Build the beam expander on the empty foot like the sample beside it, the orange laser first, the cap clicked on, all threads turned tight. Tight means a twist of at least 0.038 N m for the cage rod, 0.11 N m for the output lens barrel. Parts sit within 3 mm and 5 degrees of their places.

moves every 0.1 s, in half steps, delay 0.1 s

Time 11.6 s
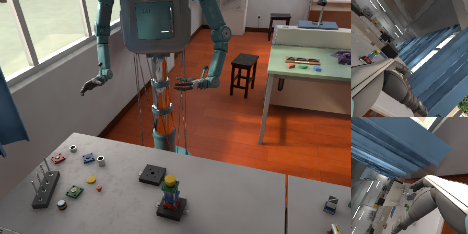C533 R372678601533483407412529463096t515488623i521606624m504606625e380618683 L495665586401486508506511599096t515512623i521394624m504394625e559622647

hold
R499498496502498500500 L504498501500500498500
R498492491503496503500 L512494503501498496500
R492484480505494505500 L525488506500494492500
R489476469508490510500 L539480507501492486500
R484464453513486515500 L556470508503488478500
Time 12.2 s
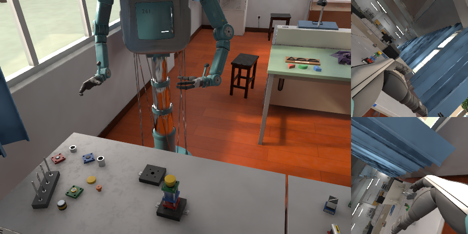C533 R371675597538488408412527460096t515488623i521606624m504606625e376615685 L500663587400493504503510599096t515512623i521394624m504394625e566619651

R479454440518482518500 L568460507504484472500
R477448429520480521500 L569456503505484468500
R476444423521478523500 L565452494505484468500
R477440421521478525500 L557450482505482468500
R477440421521478525500 L547450472507482467500
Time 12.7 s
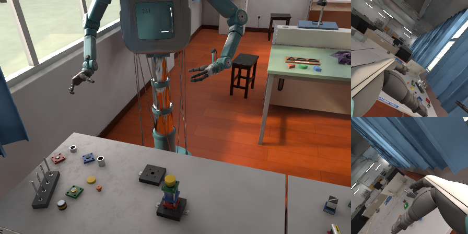C533 R366662579554513417416518448096t515488623i521606624m504606625e362606684 L517652586403521489491506599096t515512623i521394624m504394625e586601663

R477442421521480525500 L533452460509484467500
R477440419519480527500 L524452448509484467500
R477440419518482529500 L514454438509484467500
R477442419518482529500 L505456431511484470500
R479444421518482529500 L500460434510486474500
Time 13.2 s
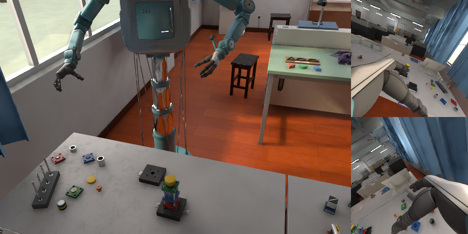C533 R360647558561541432424508436096t515488623i521606624m504606625e354604674 L523641571416550480478502597096t515512623i521394624m504394625e593590661

R480446426516484528500 L497468442509488477500
R481454436513488523500 L495476456505492485500
R485462447510490519500 L498486473504494491500
R490474463507492514500 L499494487
R495484478504496509500 L499498496
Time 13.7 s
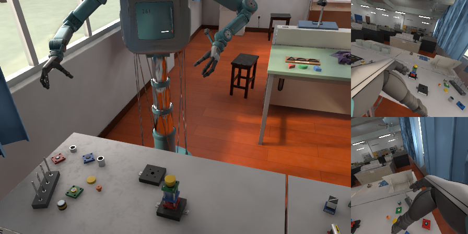C533 R356637543558560445431501428096t515488623i521606624m504606625e345598659 L522636561424561477471500596096t515512623i521394624m504394625e593590653

R498492489501498504500
R499496496 L500500500500500498500
hold
R500500500 L500500500500500500500
hold
hold
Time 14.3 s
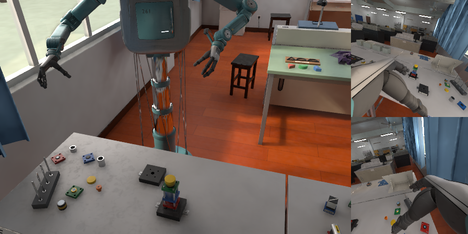C533 R355636541558561446432500427096t515488623i521606624m504606625e345598657 L522636561425562477471500596096t515512623i521394624m504394625e593590652

B501501500
B505505497
B513512493
B523520489
B531527485
B538533482
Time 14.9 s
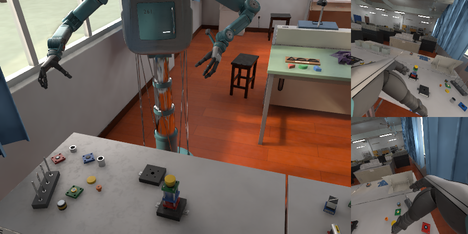C533 R359636538556561444430500429096t515488623i521606624m504606625e353598653 L526636554424562479473500596096t515512623i521394624m504394625e601590640

B544538479
B547541477
B549542476
B549542476
B547540477
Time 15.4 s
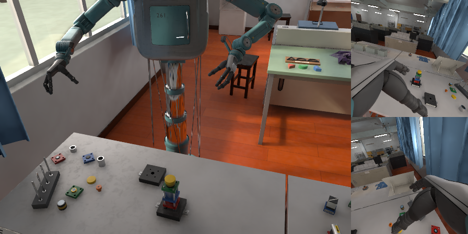C533 R371636522551561440424500435096t515488623i521606624m504606625e375598637 L539636524423562486482500598096t515512623i521394624m504394625e621590603

B543537479
B537533482
B531527485
B523520489
B514513493
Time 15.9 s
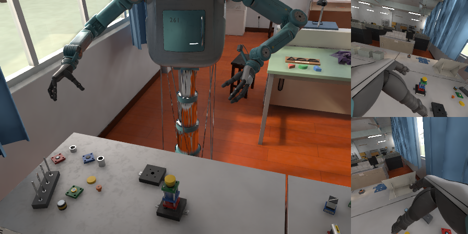C533 R380636508547562437420500440096t515488623i521606624m504606625e391598624 L548636498422561491489500599096t515512623i521394624m504394625e634590574

B506505497
hold
hold
hold
hold
